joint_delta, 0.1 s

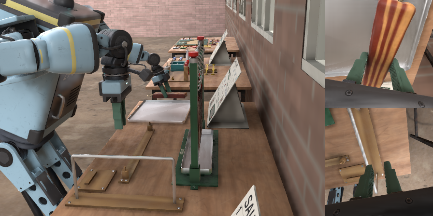R joints 124 78 -98 128 94 -91 49, 372 -356 272, 0 0 -100, 1 -100 0, 20. L joints -30 73 33 83 90 -49 138, 340 688 78, 35 0 -94, 33 94 12, 41. Torso joints 441. Base. Camera 633 -1212 576, -16 94 -29, 99 16 -4

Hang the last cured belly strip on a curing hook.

L484472530563457512462490 B500500500
